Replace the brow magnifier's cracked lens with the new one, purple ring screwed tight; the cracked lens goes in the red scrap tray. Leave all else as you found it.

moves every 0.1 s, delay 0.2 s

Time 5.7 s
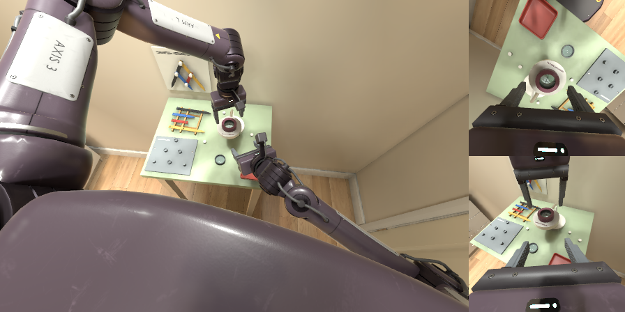C562 R509643331470558576593500537072e593611230 L496648364500600500406500467085e448534325

L500515499
L500513499
L499509498
hold
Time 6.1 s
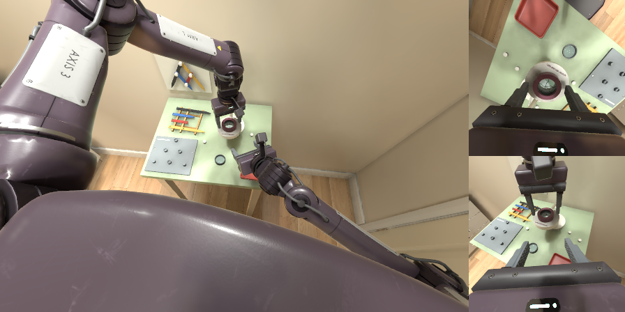C562 R509643331470558576593500537072e593611230 L496655365500600500406500467074e450539325

hold
L500499498500500500460
L500499499500500500460
L500499499500500500460
hold
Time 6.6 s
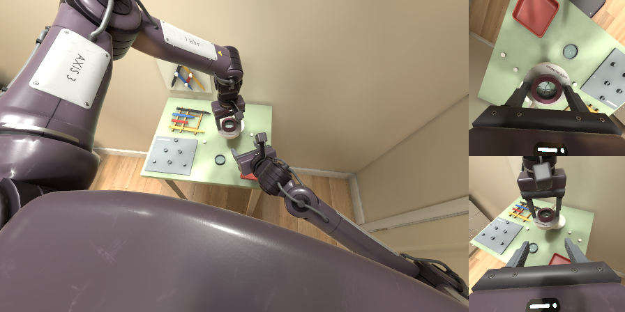C562 R509643331470558576593500537072e593611230 L496658364500600500406500467074e450540326

L500499498500500500460
L500499498500500500490
L500499498500500500490
L500499498500500500490
hold
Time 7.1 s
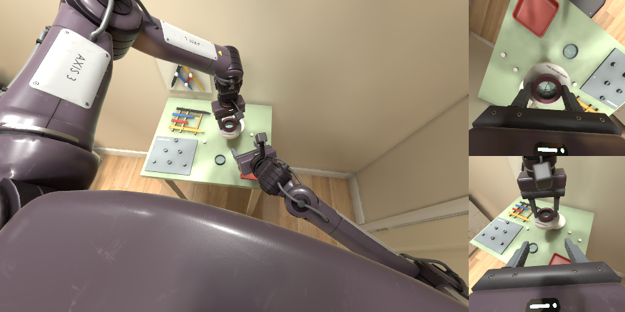C562 R509643331470558576593500537072e593611229 L496658364500600500406500467059e450540325

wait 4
L500499498500494500500
L500499498500487500500
L500499498500481500500
L500499498500480500500
L500499498500487500500
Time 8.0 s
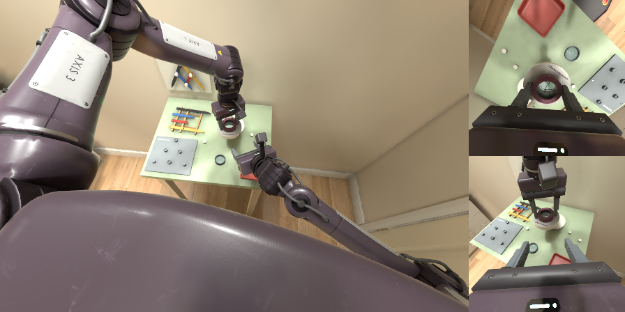C562 R509643331470558576593500537072e593611229 L496658364500600500412500452059e449541326

hold
L500499498500498500500
hold
hold
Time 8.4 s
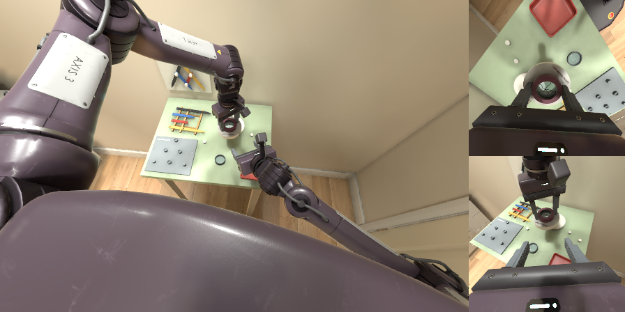C562 R509643331470558576593500537072e593611229 L496658364500600500418500443059e449542326

L500499498500477500500
L501499498500454500500e493518501
L500499498500446500500
L500499498500445500500
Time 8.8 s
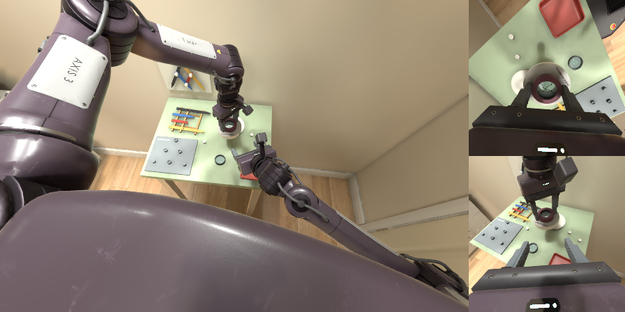C562 R509643331470558576593500537072e593611229 L496658364500600500442500418059e446546326

L500499498500445500500
L500499498500446500500
L500499498500446500500
L500499498500446500500
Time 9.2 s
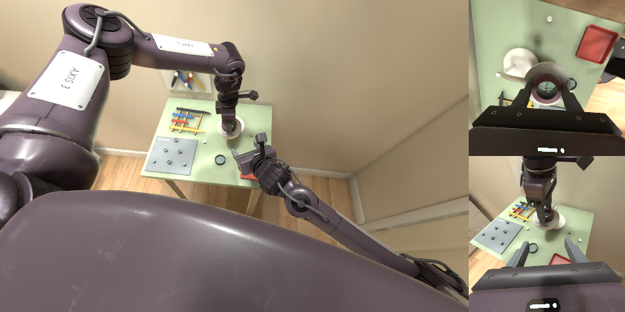C562 R509643331470558576593500537072e593611229 L496658364500600500511500401059e444551326

L500499498500446500500
L500499498500445500500
L500499498500446500500e501510499
L500499498500446500500
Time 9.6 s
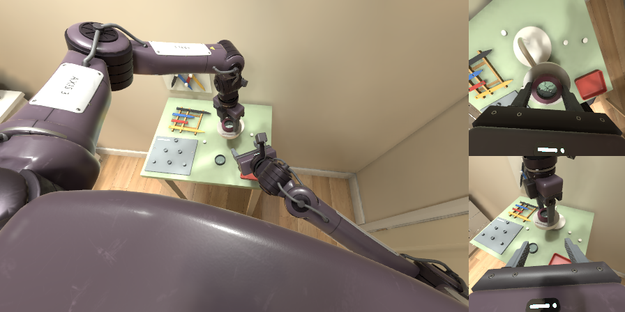C562 R509643331470558576593500537072e593611229 L496658364500600500581500441059e441556325

L500499498500446500500
L500499498500446500500
L500499498500446500500
L500499498500446500500
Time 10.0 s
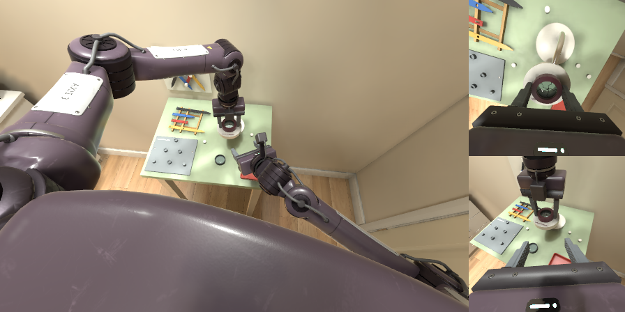C562 R509643331470558576593500537072e593611229 L496658364500600500598500519059e440561324

L500499498500446500500
L500499498500446500500
L500499498500445500500e504504500
L500499498500445500500e505497502
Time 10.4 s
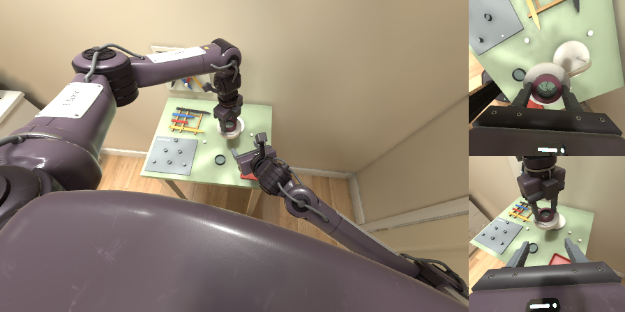C562 R509643331470558576593500537072e593611229 L496658364500600500553500585059e439566323

L500499498500446500500
L500499498500446500500e505502501
L500499498500446500500e504499501
L500499498500446500500e504499501
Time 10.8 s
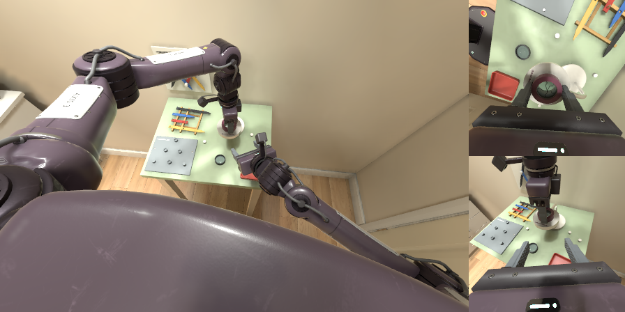C562 R509643331470558576593500537072e593611230 L496657364500600500473500596059e438567323

L500499498500446501500e505501500
L500499498500446500500e504499501
L500499498500446500500
L500499498500446500500e505506500
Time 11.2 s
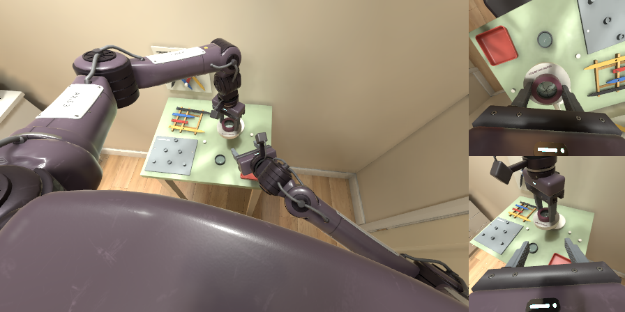C562 R509643331470558576593500537072e593611230 L496657364500600500411500545059e439567323

L500499498500445500500
L500499498500449500500
L500499498500469500500
hold
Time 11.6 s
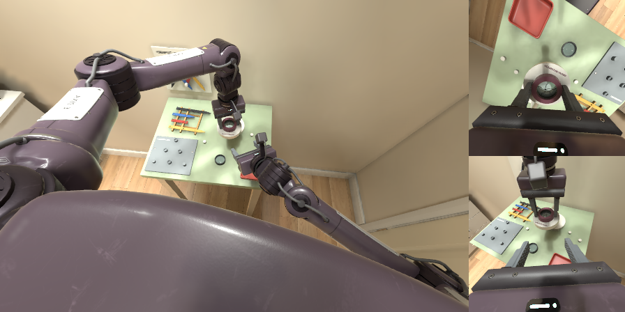C562 R509643331470558576593500537072e594611230 L496657364500600500406500466059e438569323

hold
hold
L500499498500499500510
L500499498500499500508
hold
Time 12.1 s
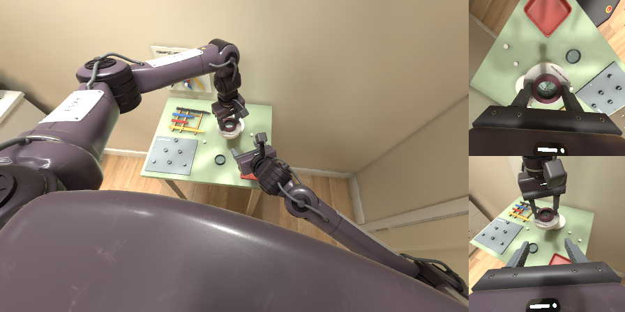C562 R509643331470558576593500537072e593611230 L496657364500600500414500450059e438570322

hold
hold
hold
L500499499500513500500
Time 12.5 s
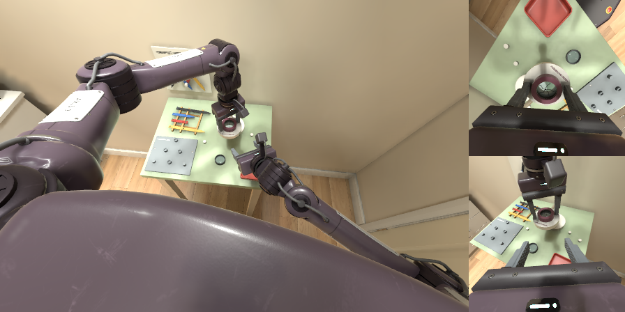C562 R509643331470558576593500537072e593611230 L496657364500600500414500449068e438570322

L500499499500534500500
L500499499500548500500e505489504
L501499499500552500500
L500499499500553500500
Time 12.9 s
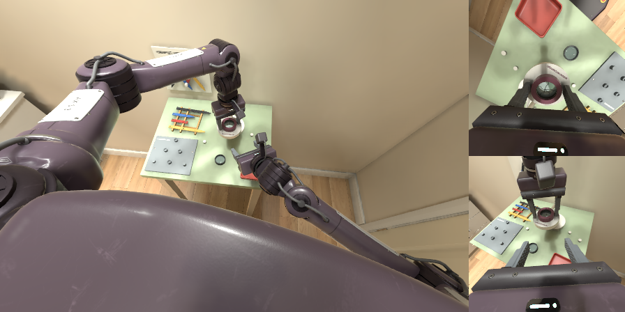C562 R509643331470558576593500537072e594611230 L496657364500600500404500471067e438569322

L500499498500553500500
L500499499500553500500
L500499499500553500500e505489502
L500498499501553500500
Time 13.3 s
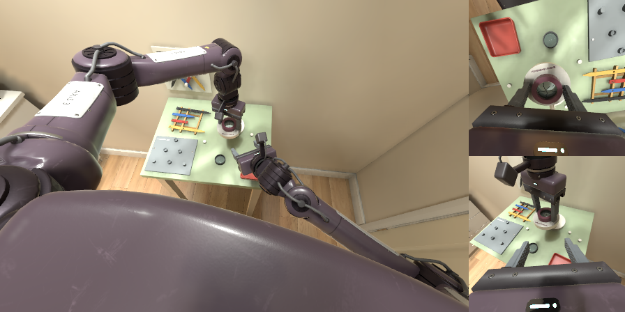C562 R509643331470558576593500537072e593611230 L496657364500600500413500549067e439565324

L500499499501553500500
L499500498500553500500
L500499499500553500500e508488503
L500499499500553500500
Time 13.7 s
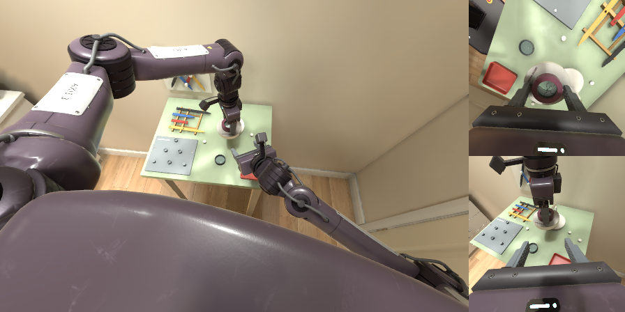C562 R509643331470558576593500537072e593611230 L496658364500600500475500597067e440561325

L500498499500553500500
L500499498500553500500
L500499498500553500500
L500499499500553500500e510487501
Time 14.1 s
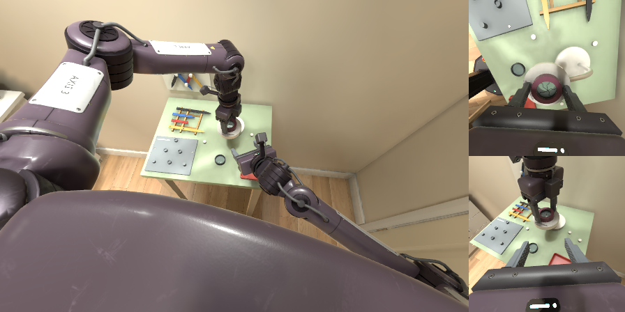C562 R509643331470558576593500537072e593611230 L496658365500600500561500579067e442554326

L500499499501552500500
L500499498500552500500
L500499498500553500500
L500498500500553500500e505498501
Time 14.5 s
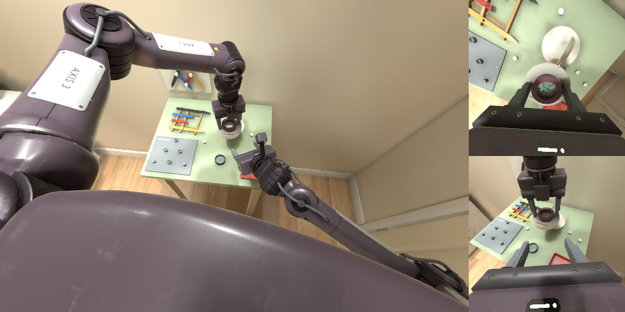C562 R509643331470558576593500537072e593611230 L496658364500600500599500510067e445549326

L500499499500553500500e502503501
L500500499500553500500e502503501
L500499499500553500500e502504501
L500499498500553500500
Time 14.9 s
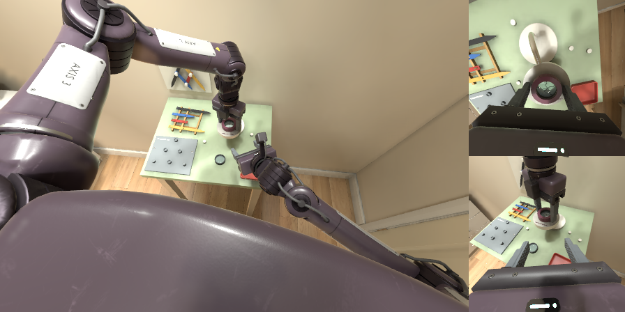C562 R509643331470558576593500537072e593611230 L496657365500600500582500443067e445547326

L499499498500553500500e503498501
L500499498500553500500e501503501
L500499499500553500500e501504501
L500499499499553500500e504502501
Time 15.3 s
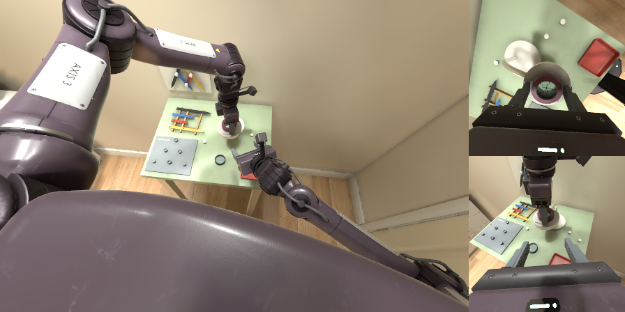C562 R509643331470558576593499537072e593611230 L496658364500600500516500401067e446547326

L500499499500553500500
L500499499500553500500
L501499498500553500500e516483499
L500499499500541500500e516484499
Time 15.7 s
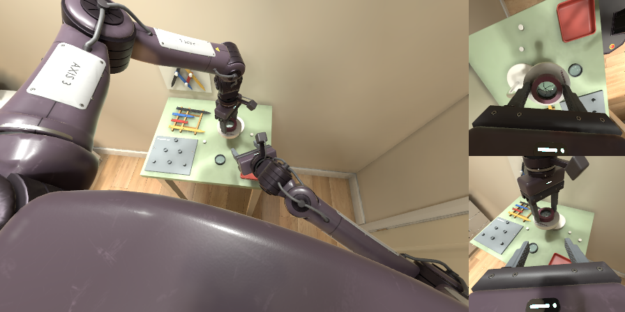C562 R509643331470558576593500537072e594611230 L496657364500600500439500421067e446546326

L499498499500520500500
hold
hold
hold
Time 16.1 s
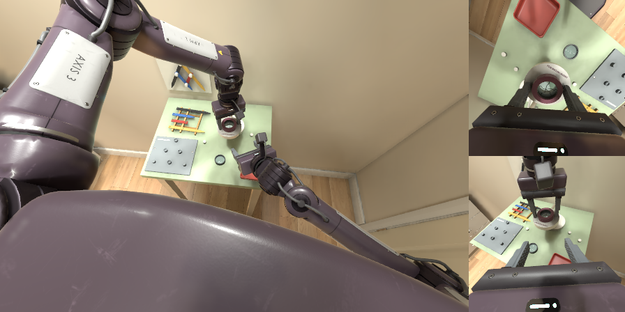C562 R509644331470558576593500537072e593611230 L496658365500600500406500467067e450541326

hold
L500499498500500500460
L500499498500500500460
L500499499500499500460
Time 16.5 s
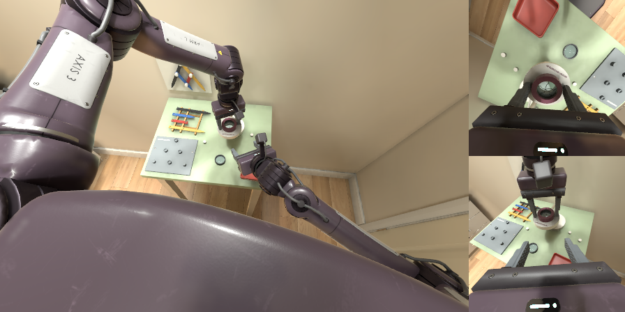C562 R509644331470558576593500537072e593611230 L496658364500600500406500467067e450541326

hold
L500500499500500500460
L500500499500500500490
L500500499500497500490
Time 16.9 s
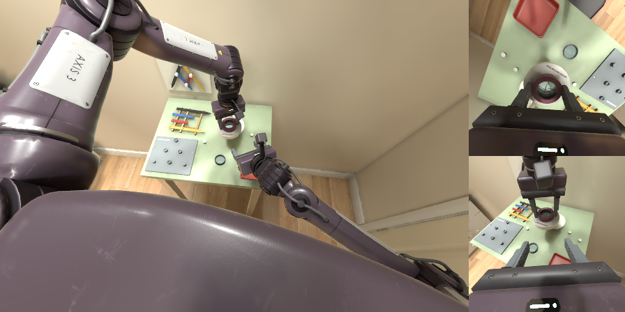C562 R509644331470558576593500537072e593611230 L496658365500600500406500466059e450541326

L500499499500478500490
L500499499500457500500
L500500499500449500500
L500499499500447500500e491520501
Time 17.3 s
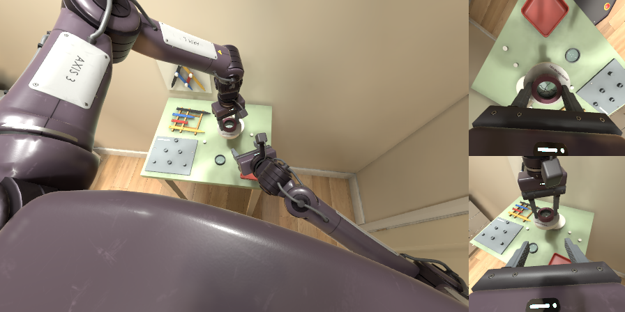C562 R509644331470558576593500537072e593611230 L496658364500600500422500437059e448543326

L500499499500447500500
L500500499500447500500
L500500498500447500500
L500500498500447500500
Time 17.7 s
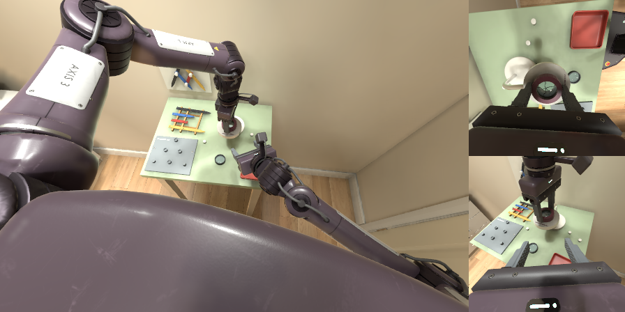C562 R509643331470558576593500537072e594611230 L496657364500600500481500402059e444548326

L500499498500447500500e500510500
L500499498500447500500
L500499498500447500500
L500499498500447500500
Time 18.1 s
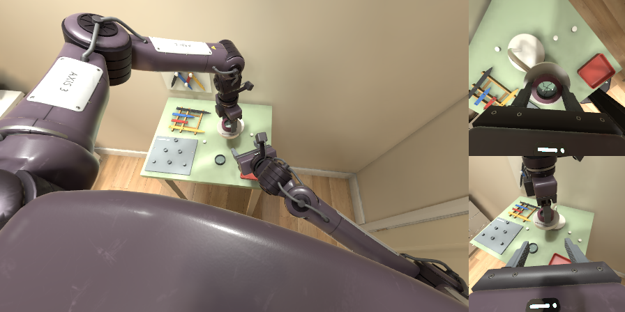C562 R509643331470558576593500537072e594611230 L496657364500600500558500419059e442554326

L500500498500447500500
L500500498500447500500
L500500498500447500500
L500500498500447500500
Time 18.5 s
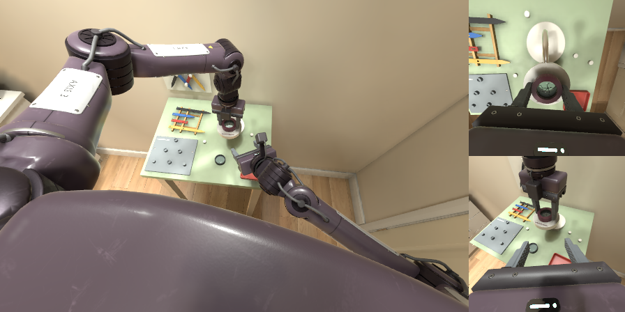C562 R509643331470558576593500537072e594611230 L496657364500600500600500496059e440560325

L500500498500447500500
L500500498500447500500e503508499
L500499498500447500500
L500499498500448500500
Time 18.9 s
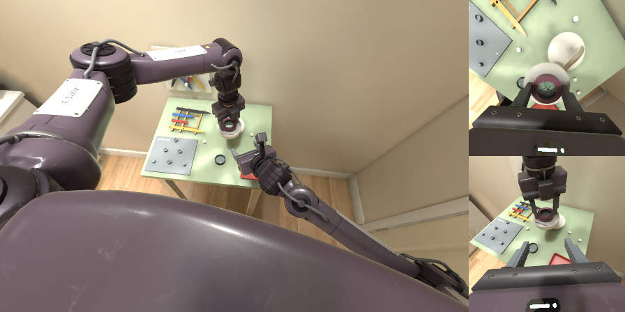C562 R509643331470558576593500537072e594611230 L496657365500600500578500562059e439564324

L500499498500447500500e504506499
L500499498500447500500e505499501
L500500498500447500500
L500500498500447500500e504499501
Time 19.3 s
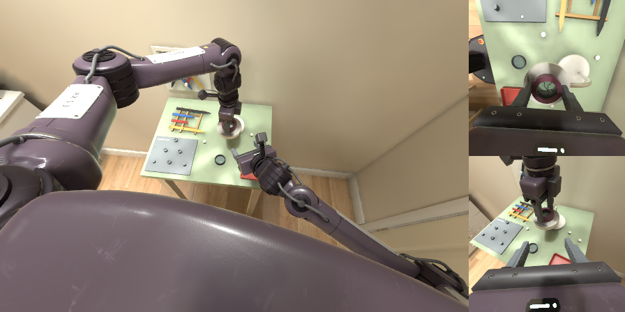C562 R509643331470558576593500537072e594611230 L496657364500600500509500600059e439567323

L500500498500447500500
L500500498500447500500e504499501
L500500499500447500500
L500500499500447500500e505500501
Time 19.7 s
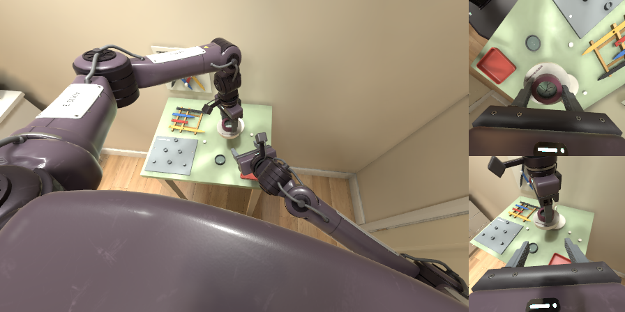C562 R509643331470558576593500537072e594611230 L496657365500600500435500576059e439567323

L500499499500447500500
L500500499500447500500e503504499
L500500498500446500500
L500500498500450500500
